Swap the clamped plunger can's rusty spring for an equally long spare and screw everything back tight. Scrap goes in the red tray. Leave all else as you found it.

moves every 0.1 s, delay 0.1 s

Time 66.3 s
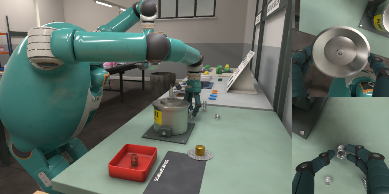C513 R552569488500600500469500595019t500482646i512517647m488519647e508499427 L503517504500600500489500401114t500566646i512435647m488435647e493451578

Rt500506500i500494500m500494500
Ri500494500m500494500
Rt500502499i500498499m500498499
Rt500507497i500495498m500495498
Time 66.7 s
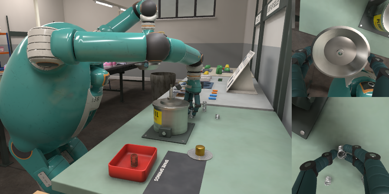C513 R552569488500600500469500595012t500485647i512514648m488515648e508498427 L503517504500600500489500401114t500566646i512435647m488435647e493451578

Rt500512494i500492496m500492496
Rt500514494i500490496m500490496 Li500510502
R500497500i500490496e500494501
R500493500t500513494i500489496m500490496
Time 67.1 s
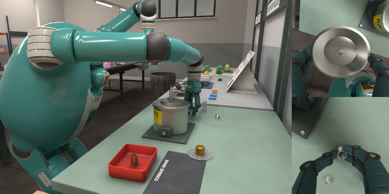C513 R552569487500600500469500595009t500487645i512513647m488514647e508498428 L503517504500600500489500401114t500566646i512435647m488435647e493451578

R500485500
R499477500
R498467498
R497460495
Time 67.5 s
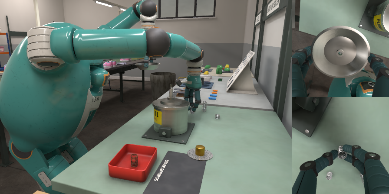C513 R552561487500600500469500595009t500487645i512513647m488514647e508492426 L503517504500600500489500401114t500566646i512435647m488435647e493451578

R495456492
R493453490e497471487
R491452489500500501500e496470488
R491452489e495473489
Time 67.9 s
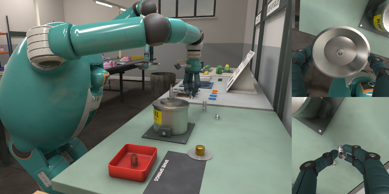C513 R549542484501600500469500595009t500487645i512513647m488514647e506480420 L503517504499600500489500401114t500566646i512435647m488435647e493451578

R490454487e494476486
R489457485e493477484
R486465480e492479478
R481475475
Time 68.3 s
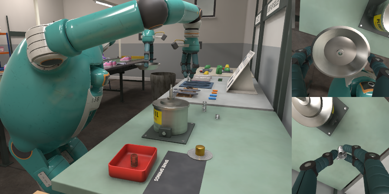C513 R544522478500600500469500595009t500487645i512513647m488514647e503470413 L503517504500600500489500401114t500566646i512435647m488435647e493451578

R477485469
R473494463
R472499462
R473502463
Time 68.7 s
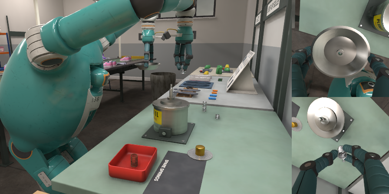C513 R532517461500600500469500595009t500487645i512513647m488514647e498467394 L503517504500600500489500401114t500566646i512435647m488435647e493451578

R477504469e485500465
R483507477e488499476
R489507486
R495506494
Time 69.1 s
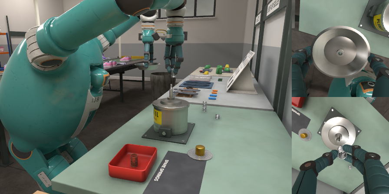C513 R525519451500600500469500595009t500487645i512513647m488514647e493468382 L503517504500600500489500401114t500566646i512435647m488435647e493451578

R499505498
hold
hold
hold
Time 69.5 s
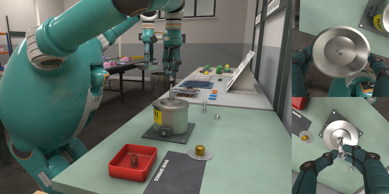C513 R524520450500600500469500595009t500487645i512513647m488514647e492468382 L503517504500600500489500401114t500566646i512435647m488435647e493451578

R500502500
R500504500
R499507499
R499509499
R500512499
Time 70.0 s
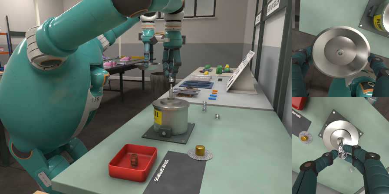C513 R524523450500600500469500595009t500487645i512513647m488514647e493470381 L503517504500600500489500401114t500566646i512435647m488435647e493451578

R500513500
R500514500
R500514500
R500514500
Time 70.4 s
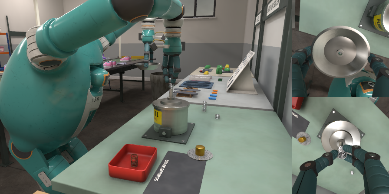C513 R524529450500600500469500595009t500487645i512513647m488514647e494473380 L503517504500600500489500401114t500566646i512435647m488435647e493451578

R500514500
R500513500
R500511500 Li500511503
R500508500
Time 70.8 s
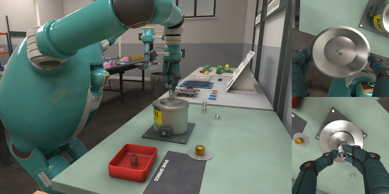C513 R524534450500600500469500595009t500487645i512513647m488514647e494475380 L503517504500600500489500401114t500566646i512435647m488435647e493451578

R500505500
hold
hold
hold
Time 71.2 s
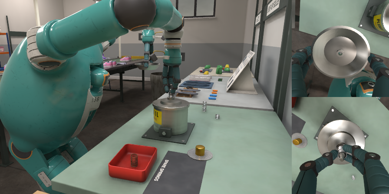C513 R524536450500600500469500595009t500487645i512513647m488514647e494476380 L503517504500600500489500401114t500566646i512435648m488435647e493451578

Rt500506498i500494498m500494498
Rt500500499i500499500m500499500
Rt500499500i500502500m500502500
Rt500498500i500503500m500503500
Rt500497500i500504500m500504500
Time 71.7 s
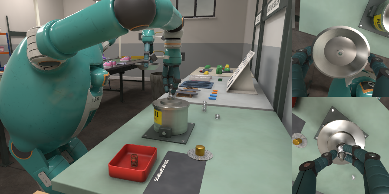C513 R524536450500600500469500595013t500485645i512515647m488516647e494476380 L503517504500600500489500401114t500566646i512435648m488435647e493451578

R500501500t500492500i500508500m500508500
Rt500489500i500510500m500509500
Rt500492500m500506500
Ri500504500
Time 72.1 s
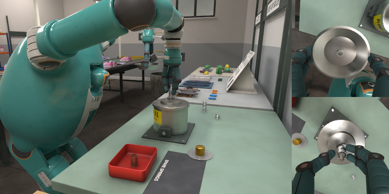C513 R524536450500600500469500595029t500477646i512523647m488523647e494476380 L503517504500600500489500401114t500566646i512435648m488435647e493451578

hold
R500497500 L501500497
R500493500 L503500492
R500486500e497490500 L503500491
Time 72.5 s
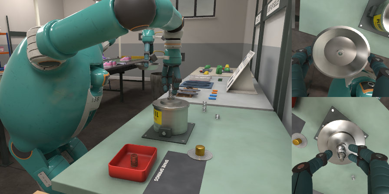C513 R524535450500600500469500595033t500474646i512525647m488525647e494476380 L503517503500600500489500401114t500566646i512435648m488435647e494451576

R500478500e496486501
R500472498
R502469495
R505472488
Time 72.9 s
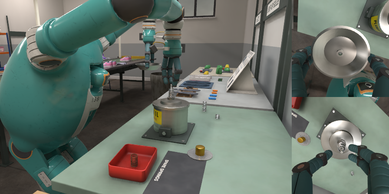C513 R524525449500600500469500595033t500474646i512525647m488525647e492470380 L504517502500600500489500401114t500566646i512435648m488435647e494451575

R509479478
R512487467 L503499492
R516495458 L509499478
R518502454e484504477 L514499466
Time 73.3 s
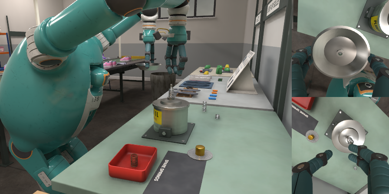C513 R528517438500600500469500595033t500474646i512525647m488525647e487470373 L505517499500600500489500401114t500566646i512435648m488435647e497450571

R517508455e486506480 L516499458
R515516460e489509482 L517499455e516496454
R513527466e492513485 L518500454e513496453
R511535472 L518499454
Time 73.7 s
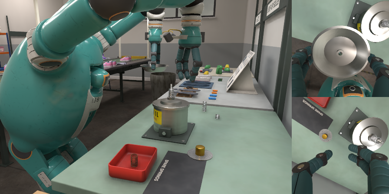C513 R535522419500600500469500595033t500474646i512525647m488525647e482473365 L512516481499600500489500401114t500566646i512435648m488435647e504448551

R509544475 L517501455
R508545478 L517500455
R508546479 L517501456
R507543481 L515502462
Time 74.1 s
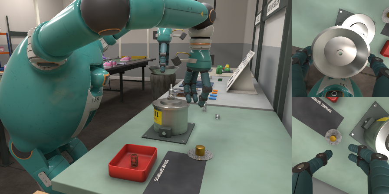C513 R540543408500600500469500595033t500474646i512525647m488525647e481482361 L520516458499600500489500401114t500566646i512435648m488435647e507452531

R505538485e499513496 L511504471
R503529491 L507506481
R501519496 L504508491
R501510499 L502508497
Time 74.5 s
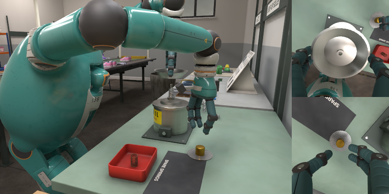C513 R541556403500600500469500595033t500474646i512525647m488525647e481487360 L524518449499600500489500401114t500566646i512435648m488435648e508455522

L501508500
R500500500 L500506500
L500504500
L499502500
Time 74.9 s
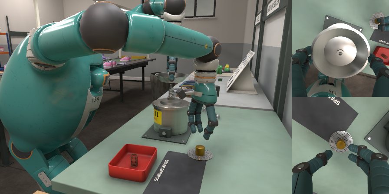C513 R542557403500600500469500595033t500474646i512525647m488525647e481488360 L524522449499600500489500401114t500566646i512435648m488435647e509456522

hold
hold
hold
R500503500 L500500500
R500507500 L500501500
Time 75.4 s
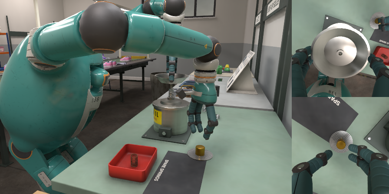C513 R542557403500600500469500595033t500474646i512525647m488525647e481488360 L524522449499600500489500401114t500566646i512435648m488435647e509456522

R500512500 L500503500e499498499
R500516500 L500505500
R500519501 L500506500
R500520501 L501508500
